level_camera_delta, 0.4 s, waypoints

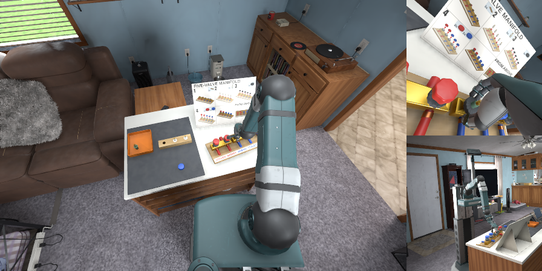R 214 866 577, 5 100 0, 4 0 100, 41, tips 15 19 124, 24 75 125, 6 76 126. Base. Head 0 56. Camera 1744, 0 83 56, 100 0 0

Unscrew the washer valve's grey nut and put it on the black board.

R502499511501508506501t500499500i500500500m501500499 B500500500 E499500
